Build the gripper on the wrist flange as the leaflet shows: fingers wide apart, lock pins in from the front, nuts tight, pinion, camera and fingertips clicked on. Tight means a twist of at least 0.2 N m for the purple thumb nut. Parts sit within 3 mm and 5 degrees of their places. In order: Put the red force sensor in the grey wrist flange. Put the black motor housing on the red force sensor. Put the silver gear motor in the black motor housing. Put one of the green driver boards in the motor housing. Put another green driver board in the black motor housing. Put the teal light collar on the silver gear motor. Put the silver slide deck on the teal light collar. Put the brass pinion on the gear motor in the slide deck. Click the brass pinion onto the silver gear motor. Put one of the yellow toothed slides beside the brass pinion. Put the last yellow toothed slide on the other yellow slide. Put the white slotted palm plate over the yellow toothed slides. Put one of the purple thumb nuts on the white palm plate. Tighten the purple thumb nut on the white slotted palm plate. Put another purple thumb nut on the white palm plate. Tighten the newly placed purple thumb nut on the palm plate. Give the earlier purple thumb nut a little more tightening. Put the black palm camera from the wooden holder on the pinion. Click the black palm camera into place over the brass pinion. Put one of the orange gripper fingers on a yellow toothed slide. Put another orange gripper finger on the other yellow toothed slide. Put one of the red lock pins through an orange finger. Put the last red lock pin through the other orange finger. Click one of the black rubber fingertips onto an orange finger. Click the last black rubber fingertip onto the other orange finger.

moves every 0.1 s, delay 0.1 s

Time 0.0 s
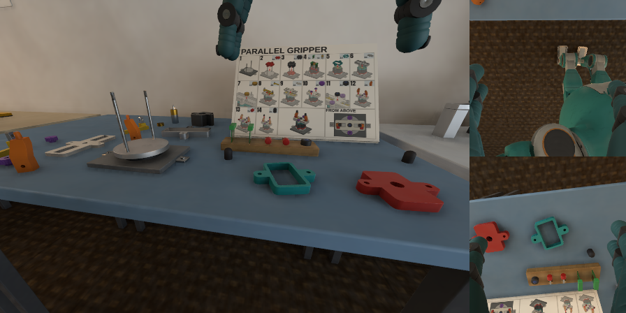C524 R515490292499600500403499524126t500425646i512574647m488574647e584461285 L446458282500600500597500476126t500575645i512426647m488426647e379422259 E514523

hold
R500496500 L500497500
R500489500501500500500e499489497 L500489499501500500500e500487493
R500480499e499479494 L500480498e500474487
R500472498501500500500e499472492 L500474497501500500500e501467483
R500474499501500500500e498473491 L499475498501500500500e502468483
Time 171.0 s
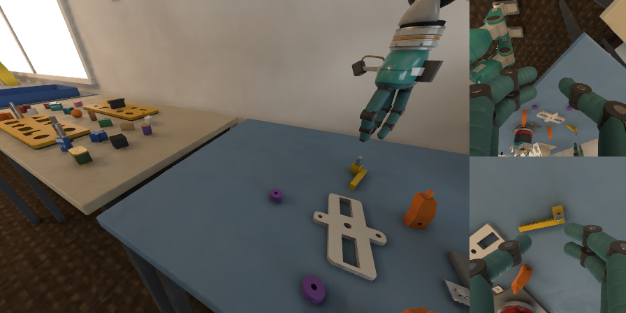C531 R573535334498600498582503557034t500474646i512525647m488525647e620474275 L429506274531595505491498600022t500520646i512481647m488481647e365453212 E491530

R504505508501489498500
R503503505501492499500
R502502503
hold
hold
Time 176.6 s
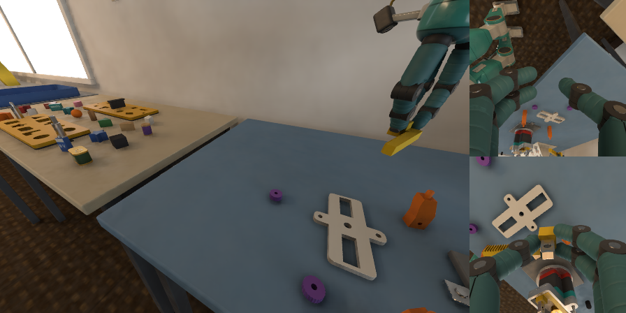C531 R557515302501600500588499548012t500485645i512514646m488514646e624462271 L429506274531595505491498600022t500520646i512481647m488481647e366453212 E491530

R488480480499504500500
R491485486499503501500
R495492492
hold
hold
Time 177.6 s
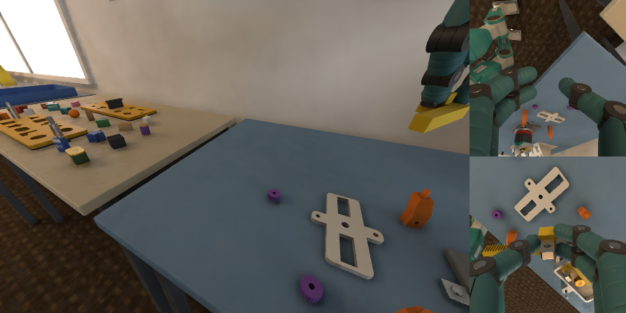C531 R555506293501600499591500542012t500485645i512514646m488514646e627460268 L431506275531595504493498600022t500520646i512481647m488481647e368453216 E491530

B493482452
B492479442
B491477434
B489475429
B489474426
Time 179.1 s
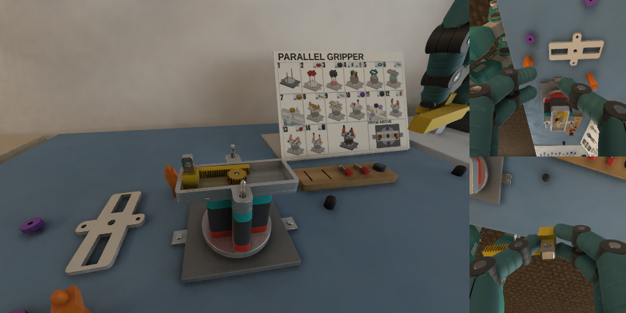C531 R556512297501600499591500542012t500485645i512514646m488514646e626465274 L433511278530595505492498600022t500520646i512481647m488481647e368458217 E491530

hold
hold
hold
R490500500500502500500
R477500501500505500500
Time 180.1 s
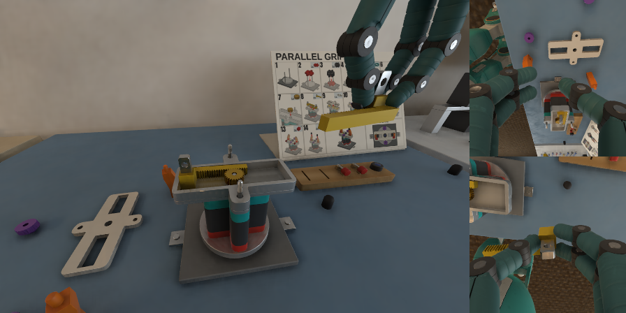C531 R533513298501600497596500528012t500485645i512514646m488514646e603469293 L431511277531595505491498600022t500520646i512481647m488481647e367458216 E491530

R459519501500510500500e464503518
R466524501500509500500
R474525501500508500500
R481521501500506501500
R488517500500504501500
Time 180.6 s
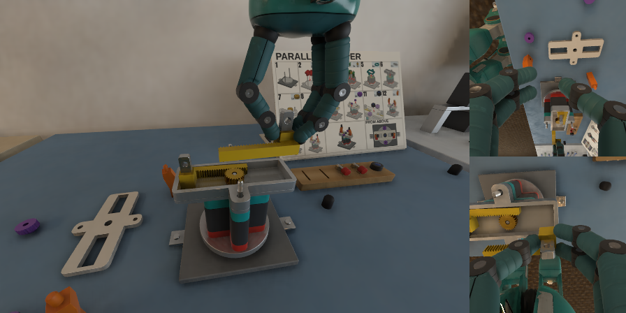C531 R515524299502600496599499511012t500485645i512514646m488514646e588474300 L431511278531595505491498600022t500520646i512481647m488481647e368458216 E491530

R495509500
R499502500500501500500
hold
hold
R500502500500499502500
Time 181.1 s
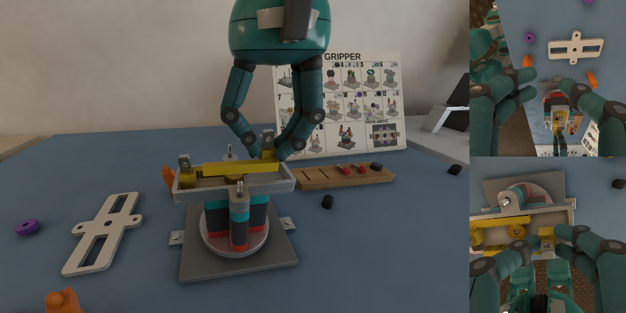C531 R512528299501600496600499508012t500485645i512514646m488514646e586476301 L431511277531595505491498600022t500520646i512481647m488481647e367458216 E491530

R501504500500499505500
R502506500500499506500
R502506500500498506500
R500506501
R500505500499500501500i500491497m500491497
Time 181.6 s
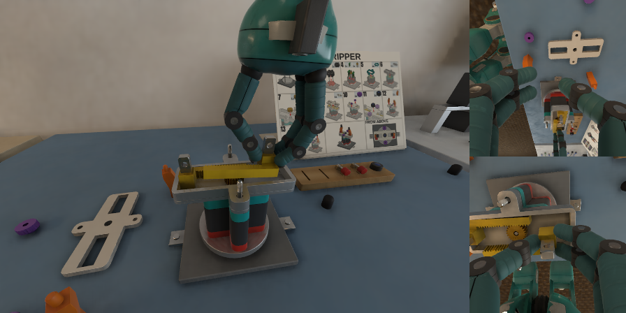C531 R513530299493600496599508511012t500485645i512514646m488514646e592479299 L431511277531595505491498600022t500520646i512481647m488481647e367458216 E491530

R500503499
R500501498500500500500
R499500499501500498500t500512495
R499501499501500496500
R498501500501500495500
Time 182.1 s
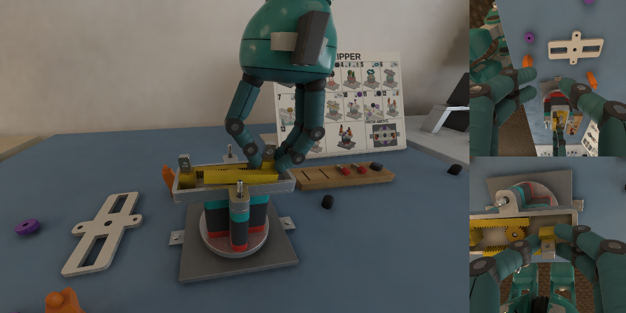C531 R512531299495600496599506511012t500485645i512514646m488514646e590479299 L431511277531595505491498600022t500520646i512481647m488481647e367458216 E491530

R498502500501500494500t500511495i500491497
R499501500
hold
hold
R500503500500500499500
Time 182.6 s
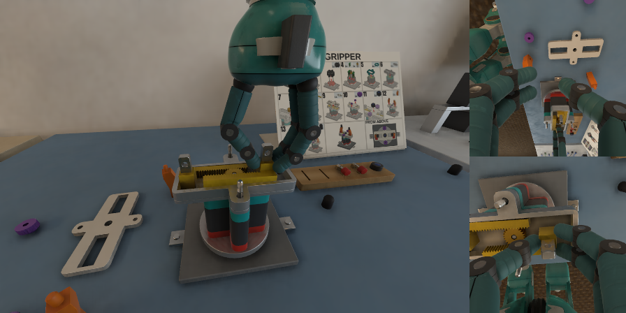C531 R512532298501600497599500511012t500485645i512515646m488514646e587478300 L431511277531595505491498600022t500520646i512481647m488481647e367458216 E491530

R500505500
R500505500500500499500
R500504500t500509496i500493497m500493497
Rt500503499i500498499m500498499
Rt500499500i500501500m500501500
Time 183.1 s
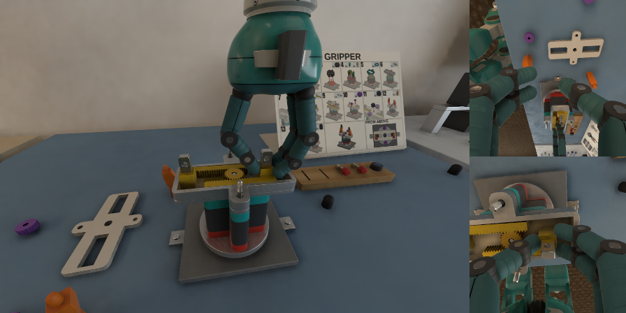C531 R512534298502600497599498511015t500484645i512516647m488516646e586479300 L431511277531595505491498600022t500520646i512481647m488481647e367458216 E491530

Rt500498500i500502500m500502500
Rt500497500i500503500m500503500
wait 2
Rt500499500i500502500m500502500
R500500501501499499500t500499500
R500498501502498497500
R501495500503496496500
R504496500502497497500t500499500
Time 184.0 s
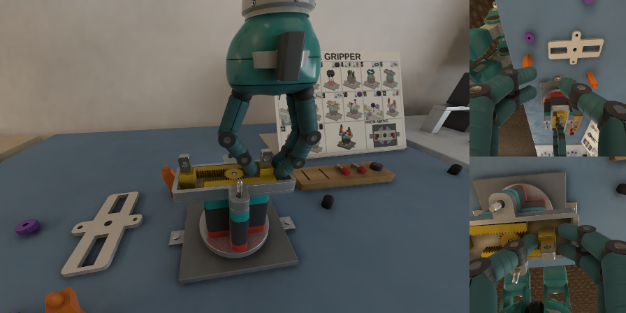C531 R512534299505600499599495513022t500480645i512519647m488519646e584478301 L431511277531595505491498600022t500520646i512481647m488481647e367458216 E491530

R507499501
R509500501
R509500501
R507500501
R505501501
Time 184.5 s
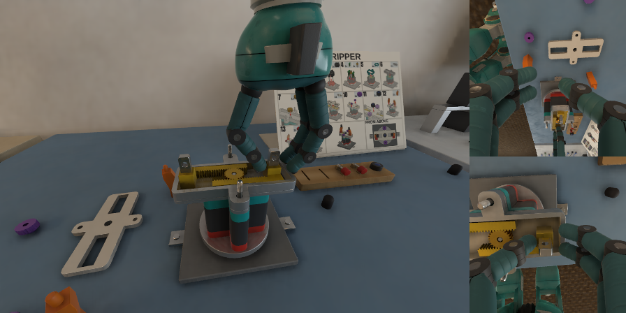C531 R516533299507600500599493515023t500479645i512520647m488519646e588477300 L431511277531595505491498600022t500520646i512481647m488481647e367458216 E491530

R503501501
R502500500
hold
hold
R499496500
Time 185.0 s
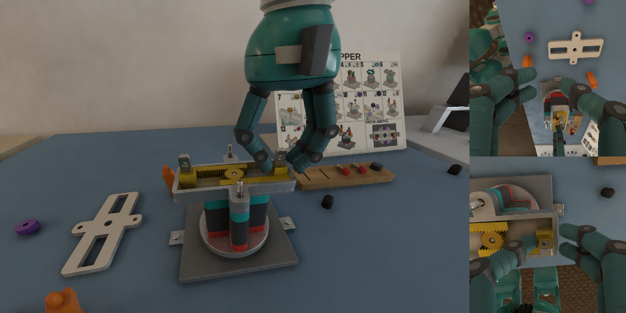C531 R517533299507600500599493515023t500479645i512520647m488519646e589477300 L431511277531595505491498600022t500520646i512481647m488481647e367458216 E491530

R498491500500500501500
R498485500500500503500
R499481500500500503500
R500479500499500503500
R500480501499500503500
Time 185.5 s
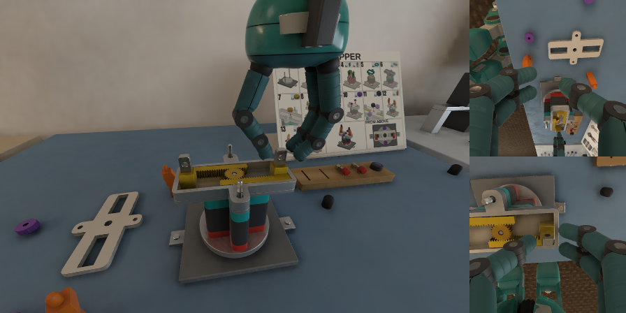C531 R517526299503600500599497515023t500479645i512520647m488519646e590473300 L431511277531595505491498600022t500520646i512481647m488481647e367458216 E491530

R500488501
R500496500500500501500
hold
hold
R503497500500504501500t500499500m500501500 L504509506499499503500t500504500i500496500m500496500
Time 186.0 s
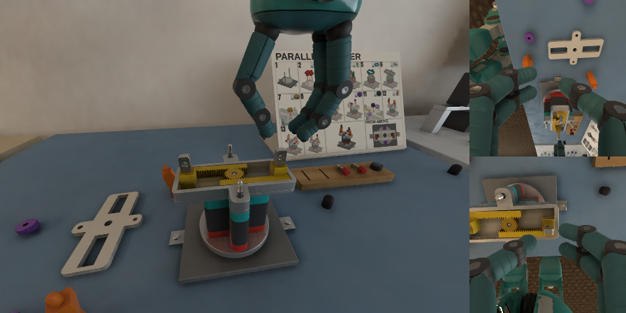C531 R517521299500600500599500515023t500479645i512520647m488519646e591472299 L431511277531595505491498600022t500520646i512481647m488481647e367458216 E491530

R506494500499508502500 L509520513499498505500t500512500i500488500m500488500
R509492501499512502500 L514531521498498508500t500520500i500480500m500480500
R510491500499515503500 L517538525498497510500t500525500i500475500m500475500
R512491500499516503500 L518541527498496511500t500527500i500473500m500473500
R513491500498516503500 L518540526498496511500t500527500i500473500m500473500
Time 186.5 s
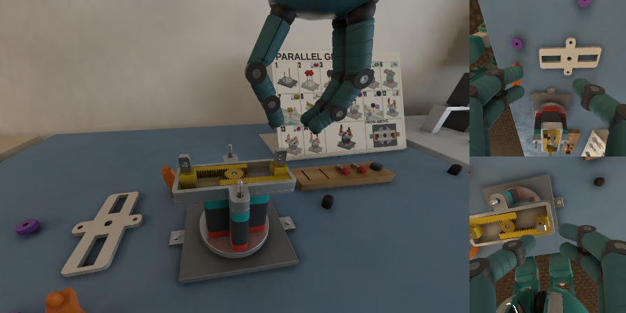C531 R521518299496600499600504494024t500479645i512520647m488520647e598470296 L437526287518598503487500599068t500543646i512458647m488459647e373473238 E491530

R514492499498517504500 L517537524498496510500t500527499i500472499m500472499
R515493500498517504500 L515533521499497509500t500516500i500481499m500481499
R515494500498516503500 L511526516500498507500t500508500m500489499
R515495499498516503500 L508518512500499505500t500505499i500497500
R515496499497517503500 L504510506500499503500t500503499
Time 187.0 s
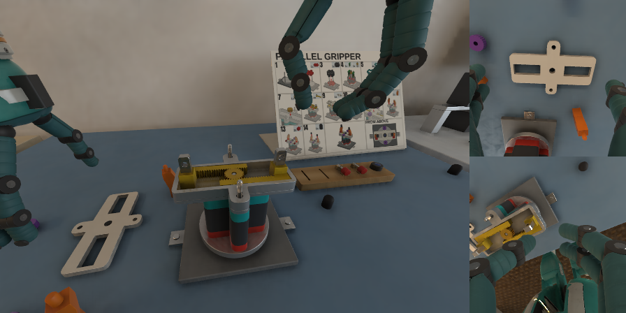C531 R528514299489599498593509464024t500479645i512520647m488520647e609468290 L445543298502600500482500598126t500573646i512427646m488426646e384484254 E491530

R516497500497516503500
R516497500497516503500e519492484 L500500500
R515497499496516503500
R515498500496516503500
R516498500496516503500
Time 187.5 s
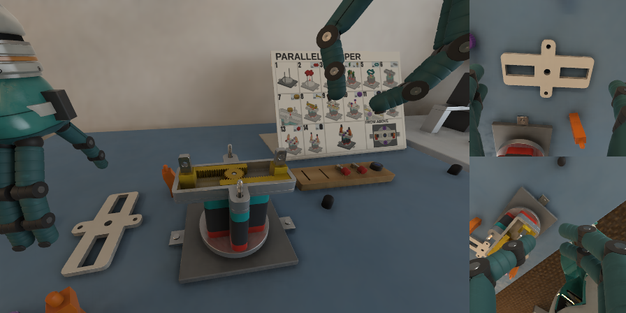C531 R537512299483598496576511436024t500479645i512520647m488520647e620465281 L445545299500600500481500598126t500576645i512426647m488426647e385484255 E491530

R516498500496516503500
R516499500496516502500
R516500500496516502500
R516500499496516503500
R516500499495516503500
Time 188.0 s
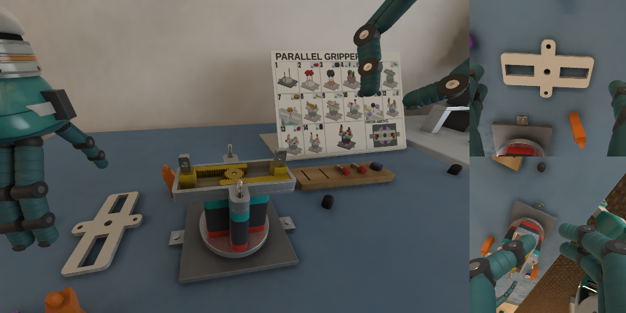C531 R545511299476597495553509415024t500479645i512520647m488520647e628461271 L445545299500600500481500598126t500576645i512426647m488426647e385484255 E491530

R516499500495516503500
R515500500495515503500
R513500500496513502500
R510500500497510501500
R507500500497507501500
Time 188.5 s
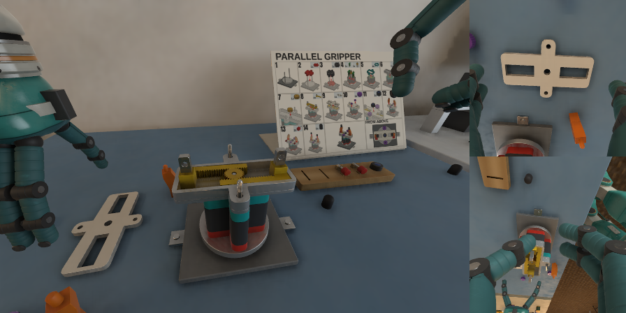C531 R553511299470595495527503404024t500479645i512520647m488520647e634457261 L445545299500600500481500598126t500576645i512426647m488426647e385484255 E491530

R504500500
hold
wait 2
Lt500501499i500498499m500499499
Lt500508495i500491495m500491495
Lt500518488i500481489m500481489
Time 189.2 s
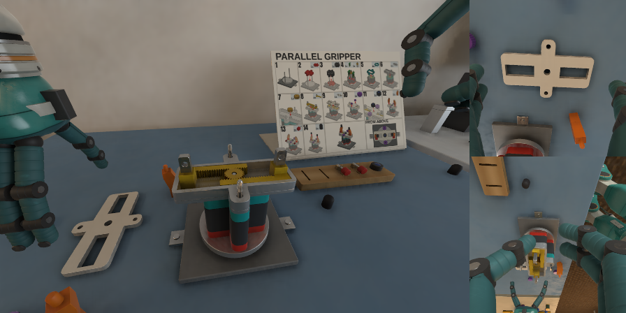C531 R554511299469595494523501403024t500479645i512520647m488520647e634457260 L445545299500600500481500598126t500576645i512425646m488425646e385484255 E491530

Lt500523484i500476485m500476485
Lt500519485i500480486m500480486
hold
hold
hold
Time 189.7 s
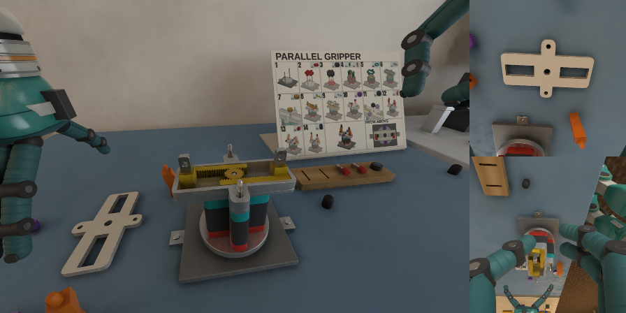C531 R554511299469595494523501403024t500479645i512520647m488520647e634457260 L445545299500600500481500598126t500601626i512399630m488399630e385484255 E491530

hold
L502507500t500495504i500506503m500506503
L505515501i500506504
L506521501t500495504i500506503m500506503
L506523501t500496504i500505503m500503502
